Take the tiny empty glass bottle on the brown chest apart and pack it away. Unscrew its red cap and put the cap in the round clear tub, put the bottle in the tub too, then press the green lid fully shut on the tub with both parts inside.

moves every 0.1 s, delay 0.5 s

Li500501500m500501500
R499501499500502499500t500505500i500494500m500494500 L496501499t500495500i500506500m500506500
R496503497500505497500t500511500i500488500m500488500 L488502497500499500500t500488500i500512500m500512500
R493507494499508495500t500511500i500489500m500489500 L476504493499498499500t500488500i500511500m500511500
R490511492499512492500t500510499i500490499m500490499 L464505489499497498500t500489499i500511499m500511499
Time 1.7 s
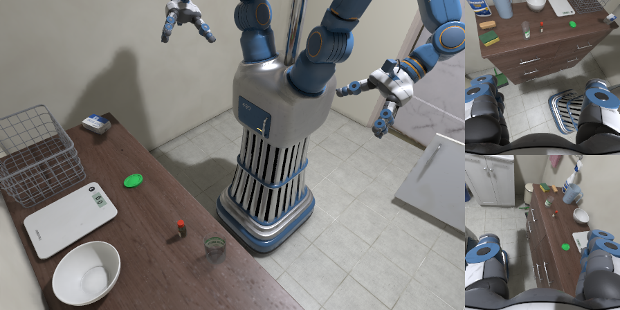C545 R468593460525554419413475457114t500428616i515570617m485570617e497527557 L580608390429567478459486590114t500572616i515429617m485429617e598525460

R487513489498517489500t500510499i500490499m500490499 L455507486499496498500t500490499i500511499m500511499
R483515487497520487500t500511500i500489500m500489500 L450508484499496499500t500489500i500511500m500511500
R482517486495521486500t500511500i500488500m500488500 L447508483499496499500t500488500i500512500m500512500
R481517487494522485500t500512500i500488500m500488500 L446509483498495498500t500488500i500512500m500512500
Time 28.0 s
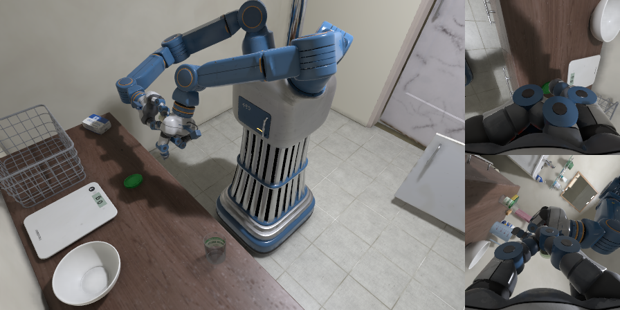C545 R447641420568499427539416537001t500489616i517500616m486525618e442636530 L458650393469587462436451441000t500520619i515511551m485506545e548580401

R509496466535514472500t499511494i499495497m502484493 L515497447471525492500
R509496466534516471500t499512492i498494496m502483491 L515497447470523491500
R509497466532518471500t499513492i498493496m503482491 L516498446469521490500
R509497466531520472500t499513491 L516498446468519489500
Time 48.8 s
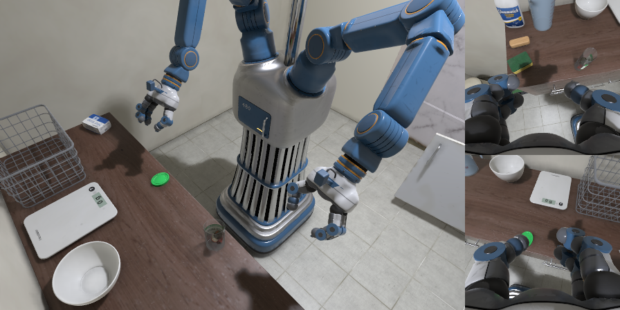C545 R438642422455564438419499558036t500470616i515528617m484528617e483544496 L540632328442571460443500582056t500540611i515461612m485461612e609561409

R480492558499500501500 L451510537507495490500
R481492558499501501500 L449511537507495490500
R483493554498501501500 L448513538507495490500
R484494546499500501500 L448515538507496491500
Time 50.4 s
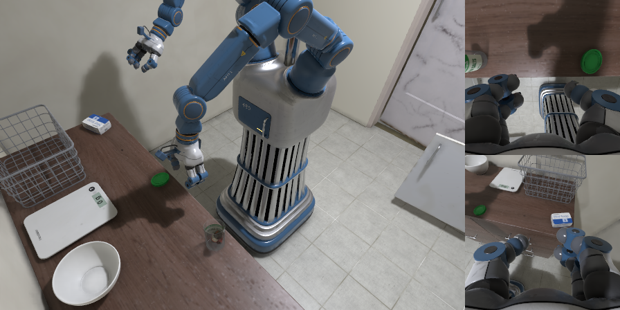C545 R415633491450558435420498560036t500470616i515528617m484528617e476536549 L465660382487598484430503571056t500540611i515461612m485461612e528564422

L492505507
hold
L500499499
hold
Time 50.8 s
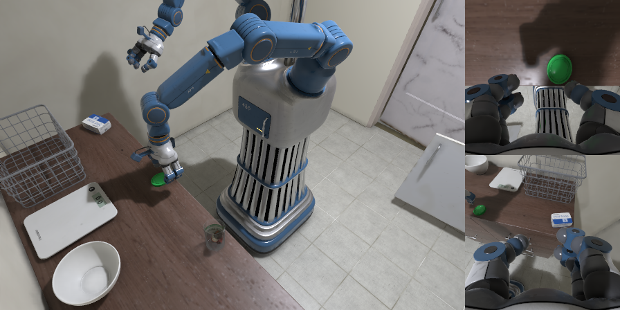C545 R415633491450558435420498560036t500470616i515528617m484528617e476536549 L446672396497600491430504572056t500540611i515461612m485461612e512585429

hold
hold
hold
L500505500
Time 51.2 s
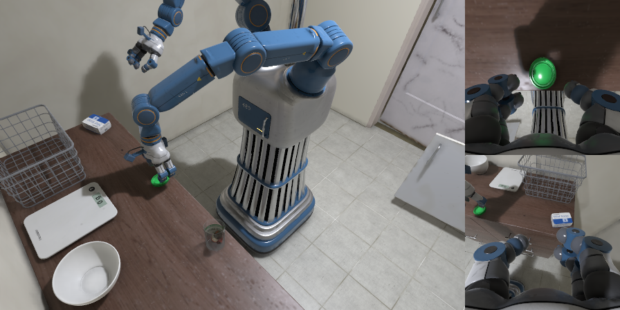C545 R415633491450558435420498560036t500470616i515528617m484528617e476536549 L442675400500600493430505572056t500540611i515461612m485461612e508592431

L500511499
L500514499
L500514500
L500513500
L500513500
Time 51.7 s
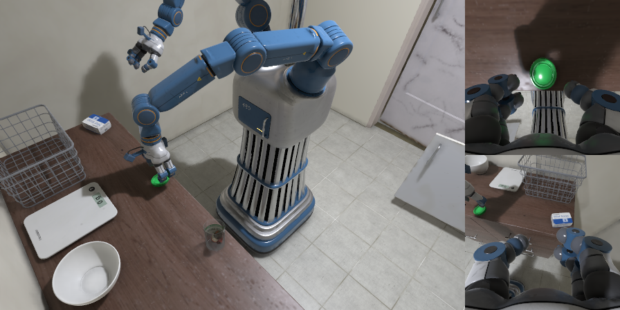C545 R415633491450558435420498560036t500470616i515528617m484528617e476536549 L441675399499600493430504572056t500540611i515461612m485461612e508592431

L500511500
L500509501
L501506500
hold
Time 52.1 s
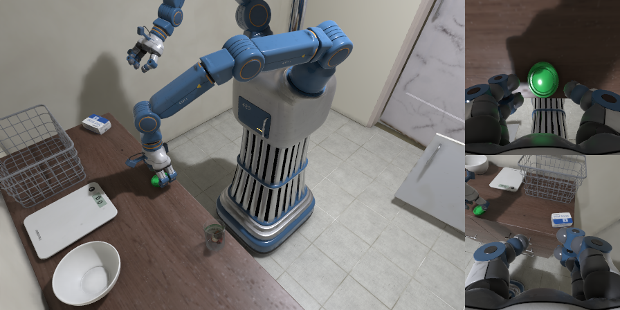C545 R415633491450558435420498560036t500470616i515528617m484528617e476536549 L441681399499600493430504572056t500540611i515461612m485461612e508597431

Lt500495498i500505497m500505497
hold
Lt500494499
Lt500495499i500505499m500505499
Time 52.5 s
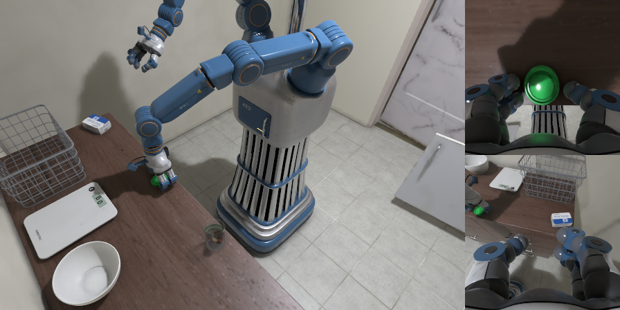C545 R415633491450558435420498560036t500470616i515528617m484528617e476536549 L441684399499600493430504572055t500539610i515461612m485461612e507601431

L502503499t500495500i500505500m500505500
Lt500495500i500505500m500505500
Lt500495500i500505500m500505500
Lt500499499i500501499m500501499
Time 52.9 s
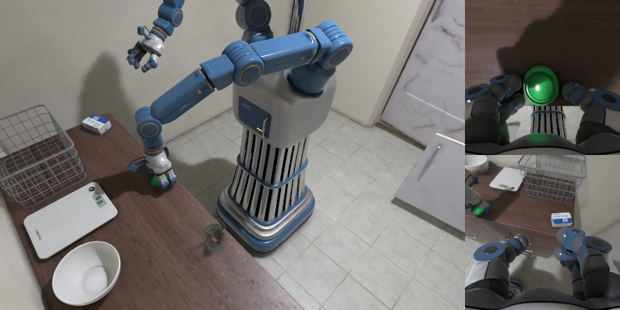C545 R415633491450558435420498560036t500470616i515528617m484528617e475536549 L441685399498600494430503572049t500537608i515465610m485465610e507601431

Lt500498499i500502499m500502499
hold
Lt500497499i500503499
hold
hold
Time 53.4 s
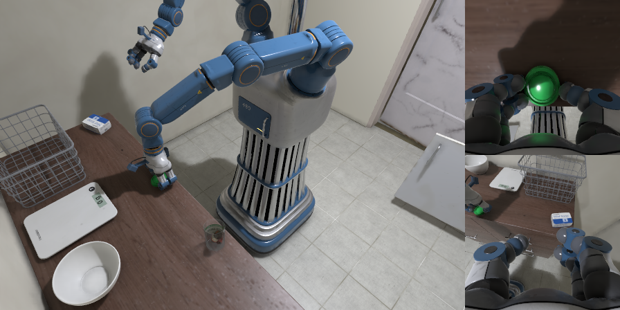C545 R415633491450558435420498560036t500470616i515528617m484528617e476536549 L441685399499600493430504572041t500533608i515469610m485469610e507601431

L501497500
L502492500
L502485498
L503480497
L508471493500501500500
L514465487500502499500
L524467477501508499500e521468482
L534474468501513500500e529469474
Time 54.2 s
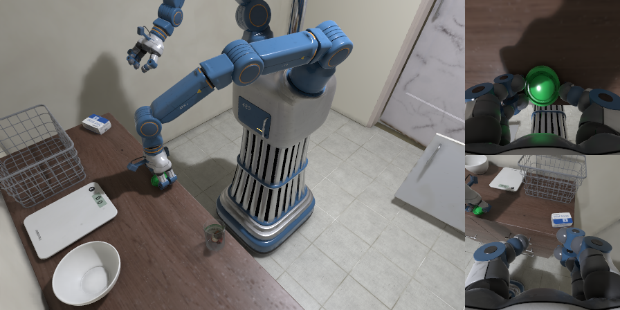C545 R415633491450558435420498560036t500470616i515528617m484528617e476536549 L441684399499600493430504572041t500533607i515469610m484469609e507600431

L539480462500516500500
L540484462500518500500
L540485462501519500500
L540485461500518500500
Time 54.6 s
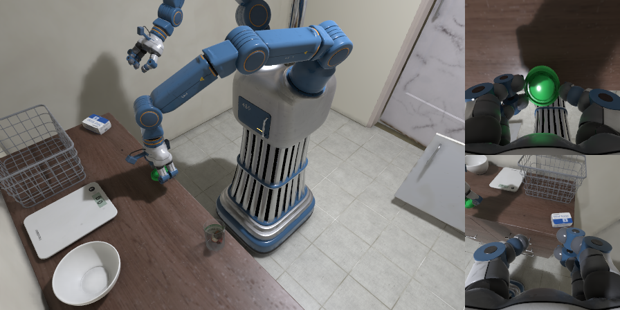C545 R415633491450558435420498560036t500470616i515528617m484528617e476536549 L445672395499600493431505573041t500533607i515469610m484469609e511589429

L540486461500518500500
L540486462500518499500
L541488461500516500500
L540491461500513500500
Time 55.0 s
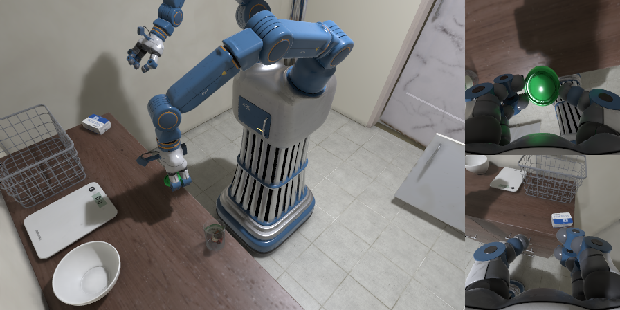C545 R415633491450558435420498560036t500470616i515528617m484528617e475536549 L461663380498600494450504587041t500533607i515469610m484469609e524577418

L538496464500509500500
L533499468500506500500
L525501477
L516502486
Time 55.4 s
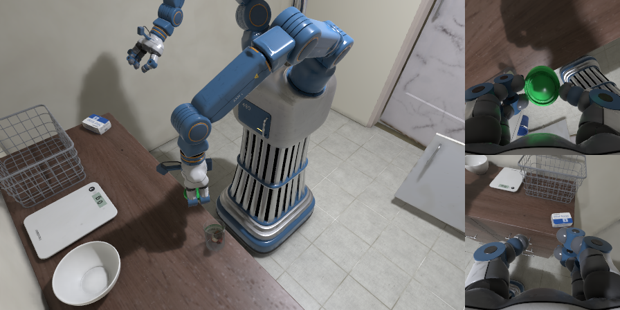C545 R415633491450558435420498560036t500470616i515528617m484528617e475536549 L479656363496600495477504597041t500533607i515469610m484469609e537572409

L508501493
hold
hold
hold
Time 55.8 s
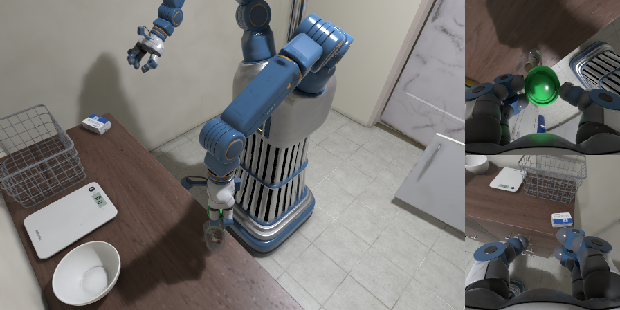C545 R415633491450558435420498560036t500470616i515528617m484528617e475536549 L495654347495600496492504600041t500533607i515469610m484469609e547574403

hold
hold
Li499503499m501503499
hold
